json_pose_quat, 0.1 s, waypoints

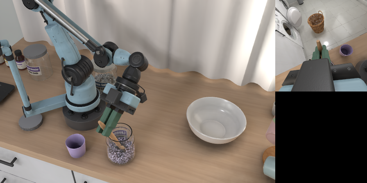R 246 -3 171, 38 -68 -63, -88 -47 -3, 10. Camera 752 -139 769, -68 32 -66, 43 90 0
{"arm": {"position": [0.246, -0.003, 0.171], "rotation": [0.212, 0.771, -0.467, 0.378], "gripper": 0.010}}

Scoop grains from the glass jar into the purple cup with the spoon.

{"arm": {"position": [0.248, -0.007, 0.163], "rotation": [0.175, 0.793, -0.480, 0.331], "gripper": 0.000}}
